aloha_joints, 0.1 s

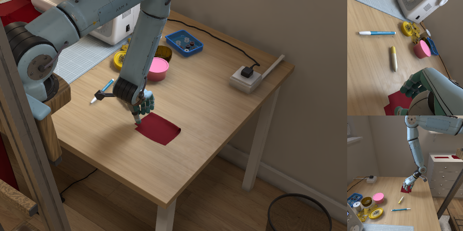R joints 12 73 0 127 -20 -57 -30, 619 -97 47, 11 -18 -98, 86 51 0, 28, tips 15 26 125, 21 68 125, 4 68 125, -12 68 122, -28 70 109. Torso joints 823. Camera -563 -926 1378, 64 37 -67, 57 -82 8
[0.216, 1.268, 0.001, 2.217, -0.351, -0.989, -0.532, 0.29, 0.015, 0.026, 0.125, 0.021, 0.068, 0.125, 0.004, 0.068, 0.125, -0.012, 0.068, 0.122, -0.028, 0.070, 0.109, 0.823]

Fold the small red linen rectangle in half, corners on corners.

[0.192, 1.332, 0.007, 2.210, -0.232, -1.113, -0.558, 0.29, 0.015, 0.025, 0.125, 0.021, 0.068, 0.125, 0.004, 0.068, 0.125, -0.012, 0.068, 0.122, -0.028, 0.070, 0.109, 0.823]
